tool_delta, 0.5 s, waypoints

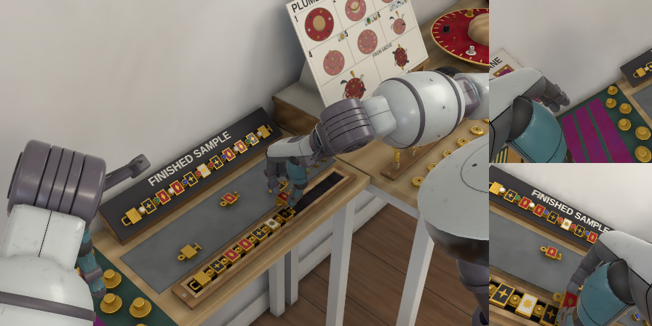R 44 847 901, -9 99 -6, -66 -1 75, 13, tips 21 34 153, 23 80 155, 9 56 78. L -280 610 531, 0 100 0, 73 0 -69, 119, tips 22 14 152, 30 -130 154, 6 -130 154. Base. Camera 1689, -3 64 76, 100 5 0

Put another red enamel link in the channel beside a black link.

R474485509500500502487t501510498i502490498m500500500 L500499500500500500500 B500500500
